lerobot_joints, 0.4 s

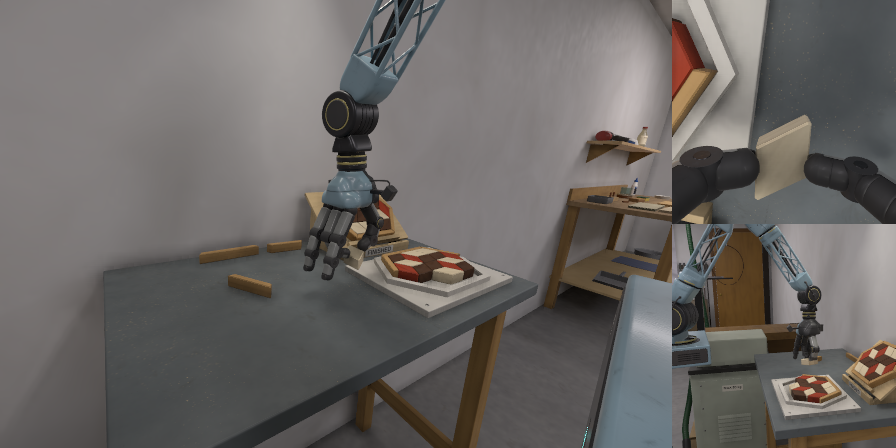R joints 22 27 13 120 -19 37 -83, 589 -131 79, -5 -9 -99, 3 100 -9, 30, tips 0 -29 158, 30 101 174, 0 24 161, -30 97 176. Torso joints 506. Base. Camera 183 343 295, 68 -69 -24, -70 -71 7
{"j1.pos": 21.9, "j2.pos": 27.0, "j3.pos": 13.0, "j4.pos": 119.8, "j5.pos": -19.3, "j6.pos": 37.3, "j7.pos": -82.6, "grip.pos": 20, "thumb_x.pos": 0.0, "thumb_y.pos": -29.3, "thumb_z.pos": 158.1, "index_x.pos": 30.3, "index_y.pos": 100.6, "index_z.pos": 174.2, "middle_x.pos": 0.0, "middle_y.pos": 24.2, "middle_z.pos": 160.5, "ring_x.pos": -30.3, "ring_y.pos": 96.8, "ring_z.pos": 175.9, "t1.pos": 506.1, "forward.pos": 0.0, "left.pos": 0.0, "turn_left.pos": 0.0}

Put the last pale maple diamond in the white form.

{"j1.pos": 16.5, "j2.pos": 25.0, "j3.pos": 5.6, "j4.pos": 122.7, "j5.pos": -14.3, "j6.pos": 34.9, "j7.pos": -58.2, "grip.pos": 10, "thumb_x.pos": 0.0, "thumb_y.pos": -24.6, "thumb_z.pos": 156.0, "index_x.pos": 30.3, "index_y.pos": 100.2, "index_z.pos": 174.4, "middle_x.pos": 0.0, "middle_y.pos": 17.3, "middle_z.pos": 157.3, "ring_x.pos": -30.3, "ring_y.pos": 97.2, "ring_z.pos": 175.8, "t1.pos": 506.1, "forward.pos": 0.0, "left.pos": 0.0, "turn_left.pos": 0.0}
